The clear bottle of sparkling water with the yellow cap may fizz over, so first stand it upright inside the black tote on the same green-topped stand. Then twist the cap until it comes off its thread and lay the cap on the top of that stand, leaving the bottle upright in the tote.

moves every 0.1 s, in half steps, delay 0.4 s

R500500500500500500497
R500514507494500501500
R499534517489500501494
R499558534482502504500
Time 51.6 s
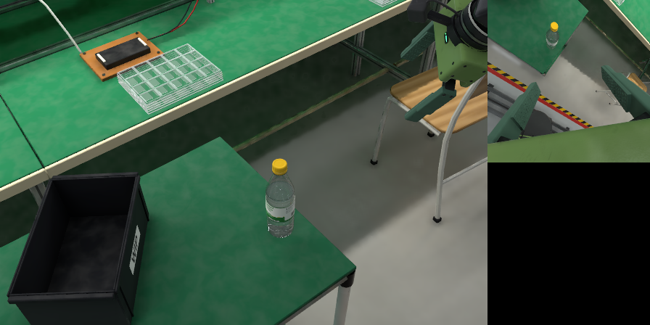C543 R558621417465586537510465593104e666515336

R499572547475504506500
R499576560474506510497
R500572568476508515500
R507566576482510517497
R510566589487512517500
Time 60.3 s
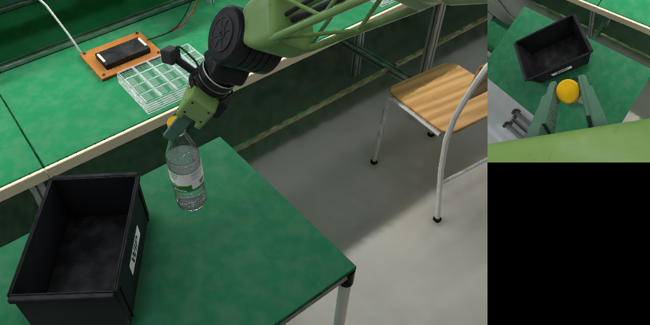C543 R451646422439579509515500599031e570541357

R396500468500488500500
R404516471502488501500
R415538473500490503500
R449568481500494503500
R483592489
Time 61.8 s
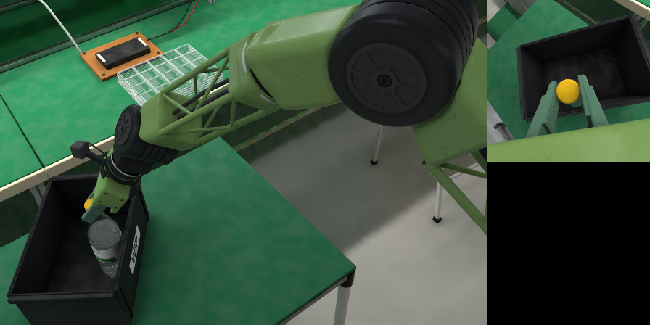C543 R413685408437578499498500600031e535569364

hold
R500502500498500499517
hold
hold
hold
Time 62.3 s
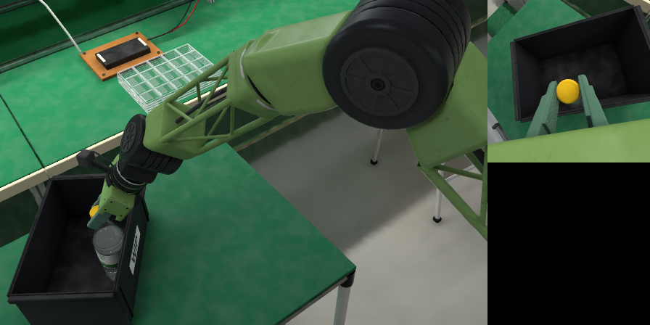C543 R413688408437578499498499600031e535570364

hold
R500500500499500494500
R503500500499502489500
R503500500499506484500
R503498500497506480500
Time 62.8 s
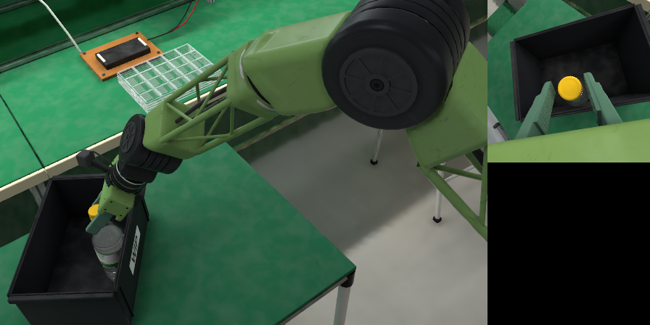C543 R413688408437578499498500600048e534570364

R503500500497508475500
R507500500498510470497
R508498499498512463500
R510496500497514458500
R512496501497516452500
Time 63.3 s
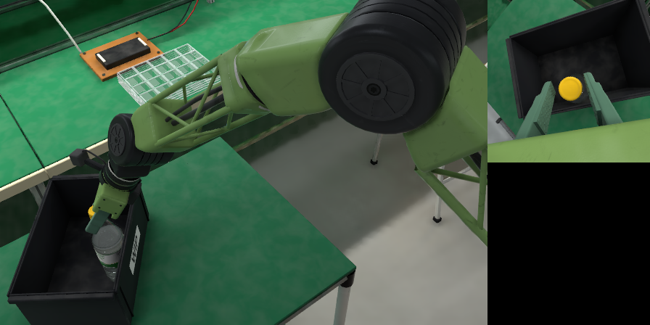C543 R414688408448585499502502600048e532571363

R513494500497516452500
R510494500496512459500
R507496498496508472500
R504498498498506486500
R501500498499502494500
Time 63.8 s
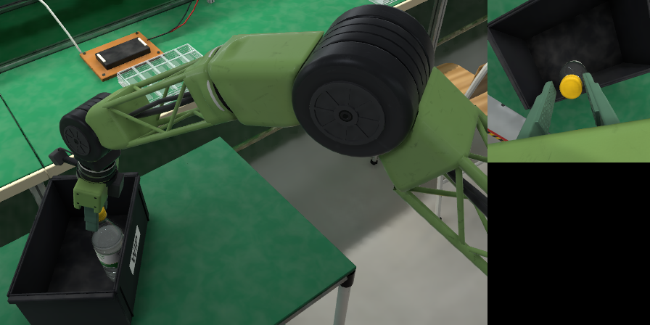C543 R416687408482598501515501599045e523581362

hold
hold
hold
hold
R499498502500500500493
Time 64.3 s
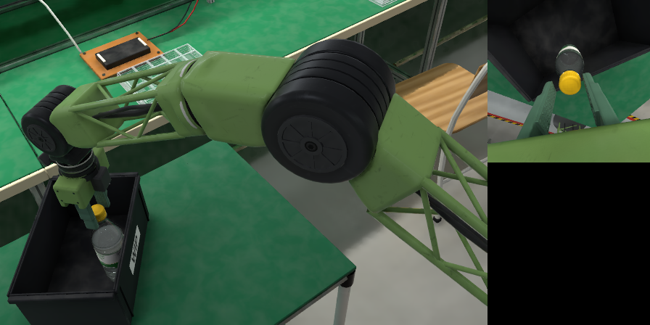C543 R418686408500600500521500598045e518587362

R496498505500500500460
R496498505500500500460
R497500500500500500467
hold
R500500500
R504498501
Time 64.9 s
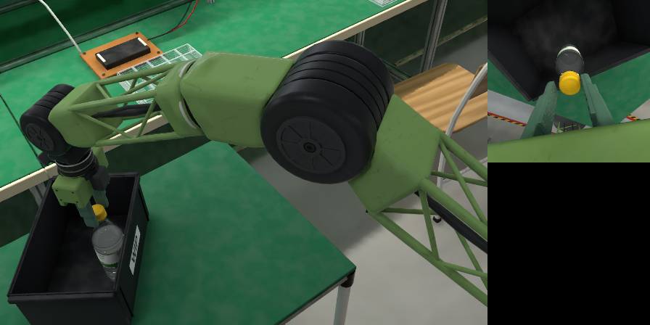C543 R417686409500600500520500598031e518588363

R510498500
R510506500
R507518500
R507534500
R509546502500498497500
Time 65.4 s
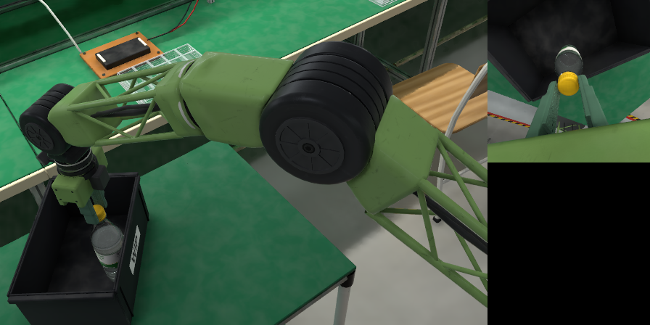C543 R418686408499600500520500598030e518587362

R508550506501484496500
R505550509501464496500
R505550506501442496500
R505550506501426496500
R505550506501418496500
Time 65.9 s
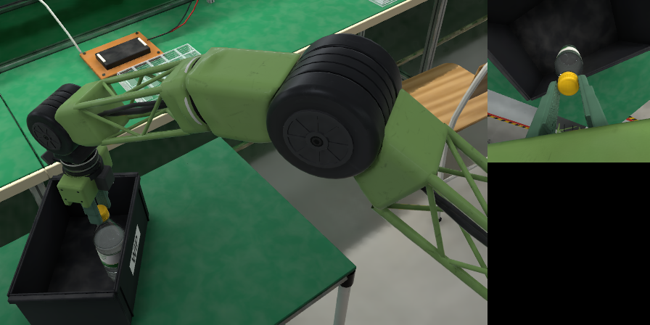C543 R419686408498600500519500598030e519585363

R505550506502420494500
R506550505502448494500
hold
hold
hold
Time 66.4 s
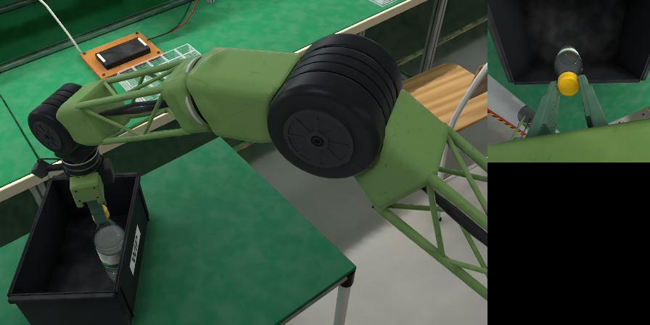C543 R419686409497600500462499593030e519586363

R502538501499482494500
R497526498500464493500
R498524499502442494500
R501522498502424497500
R502522501500416497500
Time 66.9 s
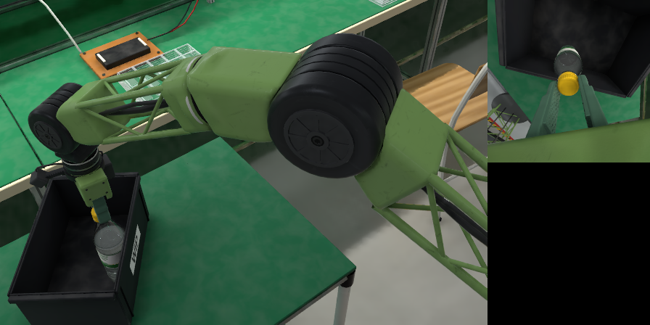C543 R419686409497600500448499585030e519586363

R502524501500414497500
R502524501501414496500
R503524500502412497500
R503524500502412497500
R503524500500414497500
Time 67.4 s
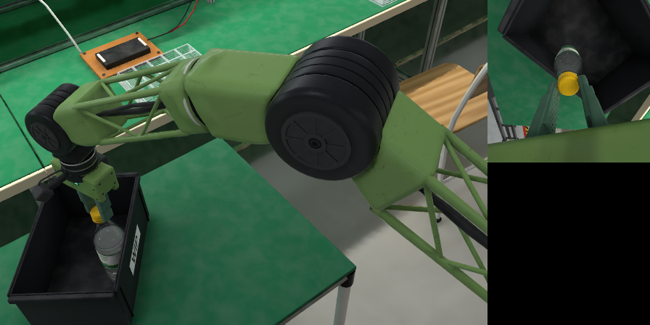C543 R418686409498600500408499540030e519586363

R502524501501414496500
R502524501502414497500
R503524500501414498500
R504524501501412498500
R503526502502412497500
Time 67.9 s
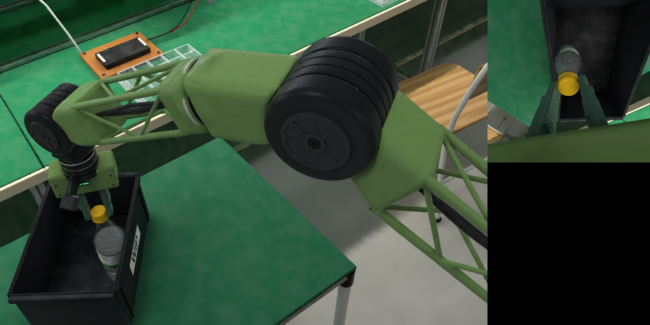C543 R418686408498600500407498463030e518586363

R503526502502414497500
R503526502501414498500
R503526502501414498500
R503526502501414498500
R502526501501412498500
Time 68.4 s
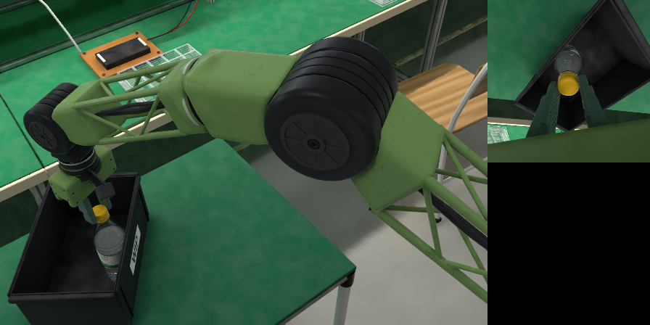C543 R418686408499600500461499408030e518587363

R503526502501412498500
R503526502501414498500
R503526502501414498500
R502528504501414498500
R502528504501414498500
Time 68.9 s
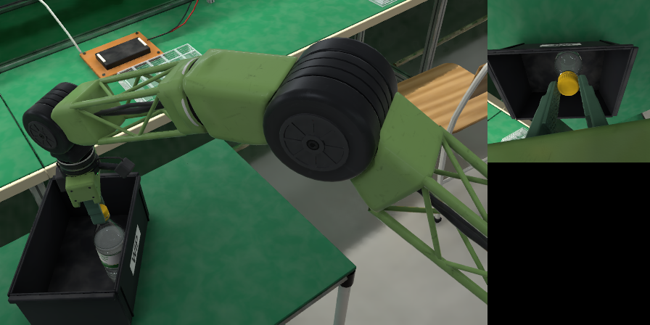C543 R418685408499600499538500407030e518587363

R503528502500414500500
R503528502500412500500
R503528502501412498500
R500528503501414498500
R500526503500418500500
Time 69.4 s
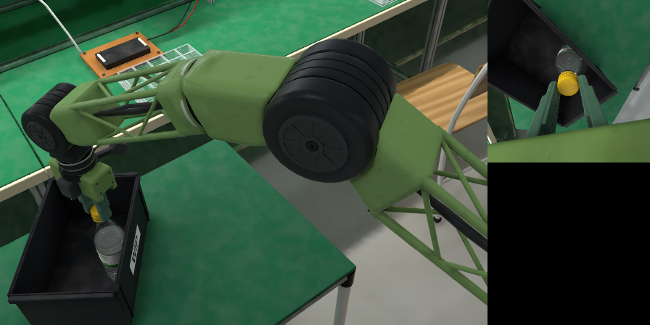C543 R418685408500600500592500461030e518587362

R500514503500432500500
R499500502501452498500
R497490500501474498500
R497478500500490500500
R500462500
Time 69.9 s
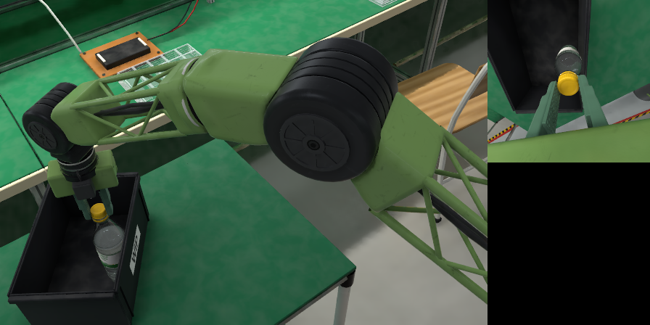C543 R419685408499600500594501535030e519586363

R499458502
R500472500
R500492500
hold
hold
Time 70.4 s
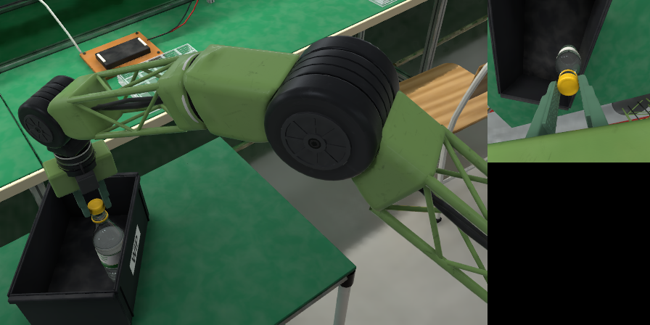C543 R418680409499600500587500550030e520585362

R524502501
R553502500500502500500
R580504501500504500500
R593516501
R596534500500504500500
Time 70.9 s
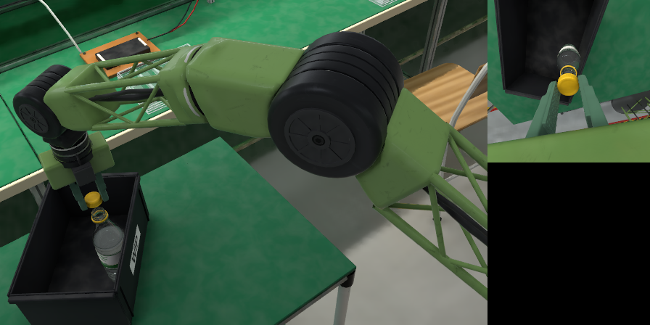C543 R418677409500600500587500550030e521583362

R591546499500504500500
R584558499500504497500
R578568500500504497500
R564578502500504500500
R550588501500504500500
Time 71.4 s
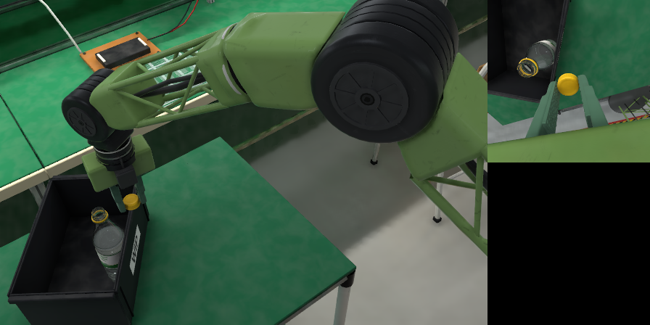C543 R441682409499600500588501547030e535568361

R533598500498504499500
R520602500
R509604502501502498500
R503602500
R501596498
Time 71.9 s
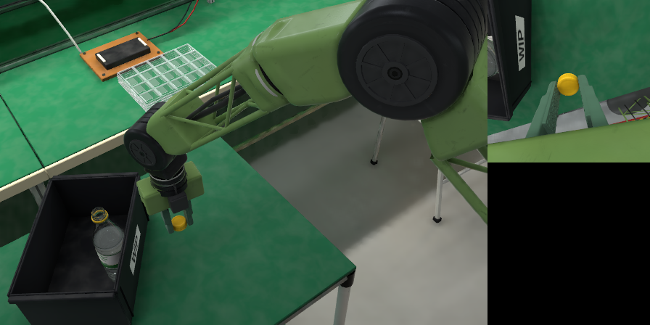C543 R458703409500600500590500544030e536569365

R500584500
R500562500
R500544500
R500524500
R500514500
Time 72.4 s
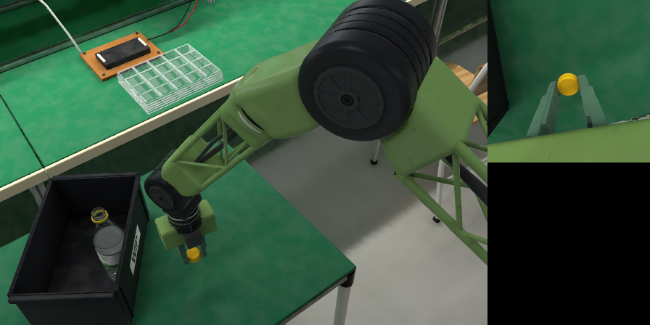C543 R460729409501600500590499543030e527582371

R500508500
hold
hold
R500500500
hold
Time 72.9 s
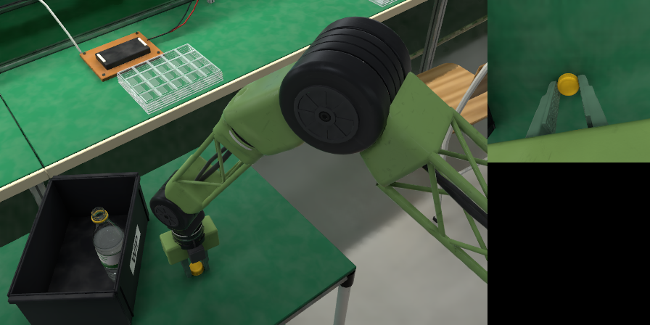C543 R460738409500600500590500543030e524586372

hold
hold
R500500500500500500510
hold
hold
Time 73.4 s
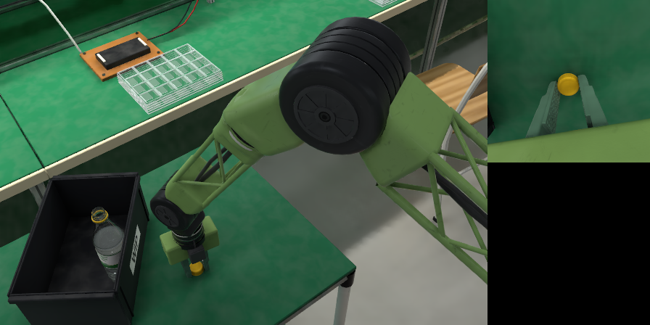C543 R460738409500600500590500543030e524586372

hold
R500494500500500500509
R502472501
R500446503502500504511
R498424503507500513500
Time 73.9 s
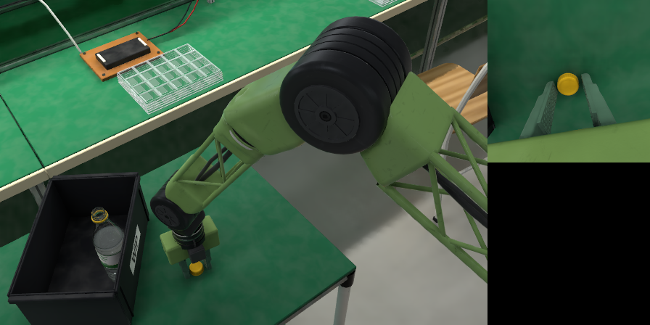C543 R460738409500600500590500543040e524586372

R493414502511500521511
R493408502515500527500
R496408502515500529511
R504408498517500531500
R512410494517500531511
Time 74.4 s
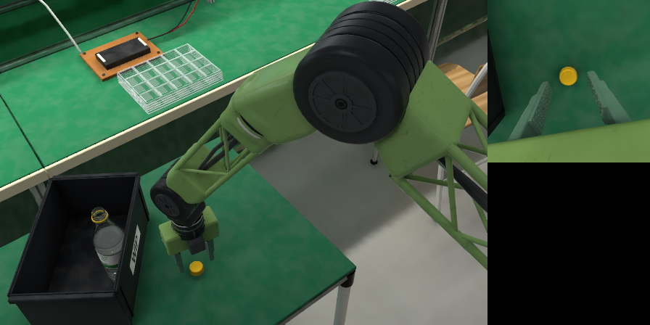C543 R459725409494600504590504543061e532574368

R520414487518500529500
R527418485518500529511
R531422483517500531500
R531430483515500527511
R523448487510500520500
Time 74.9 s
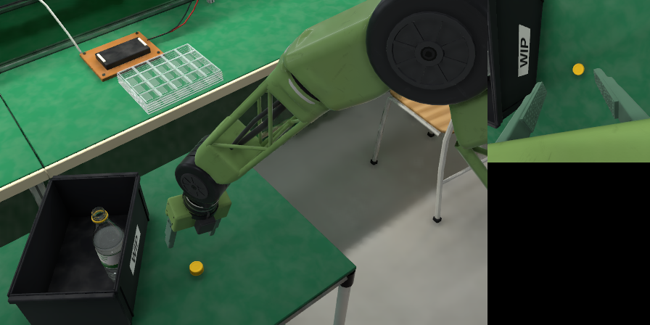C543 R460701409467593518587522545086e550554358

R515468491507500513500
R507486498
hold
hold
hold
